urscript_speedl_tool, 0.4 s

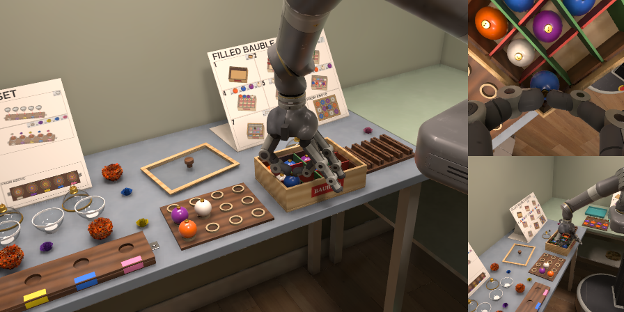R 99 574 915, 1 100 0, 93 -1 -37, 2, tips 0 -15 158, 30 106 171, 0 11 160, -30 110 169. Base. Camera 1455, -3 49 87, 100 7 0

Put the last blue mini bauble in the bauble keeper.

speedl(in_tool([0.000, -0.002, 0.029, 0.00, 0.00, 0.00]), a=5)
rq_move(255)
set_thumb([0.000, 0.000, 0.000])
set_index([0.000, 0.000, 0.000])
set_middle([0.000, 0.000, 0.000])
set_ring([0.000, 0.000, 0.000])
set_base([0.000, 0.000, 0.000])
